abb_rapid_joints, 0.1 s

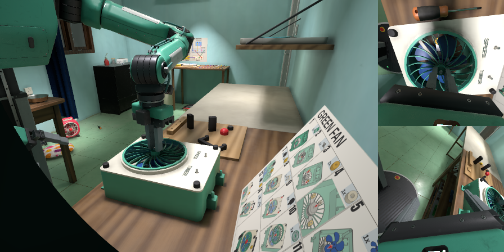R joints -21 6 -17 126 -126 91 -121, 268 -3 864, -13 81 -57, 60 52 61, 110. L joints 64 43 -88 108 66 -82 157, 508 177 882, 0 0 -100, 100 0 0, 18. Torso joints 728. Base. Camera 894 -204 1153, -53 76 -37, 82 57 -1
T_ROB_R: MoveAbsJ [-20.5,5.8,-17.2,126.0,-126.3,91.4,-120.9], vmax, fine, tool0;
T_ROB_R: g_MoveTo 110.0;
T_ROB_L: MoveAbsJ [64.0,42.5,-87.8,108.5,66.4,-81.6,157.3], vmax, fine, tool0;
T_ROB_L: g_MoveTo 18.0;
Set_torso [727.7];
Set_base [0.0,0.0,0.0];

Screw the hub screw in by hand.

T_ROB_L: MoveAbsJ [63.9,42.5,-87.8,108.4,66.4,-81.7,158.1], vmax, fine, tool0;
Set_base [-0.1,0.0,0.0];
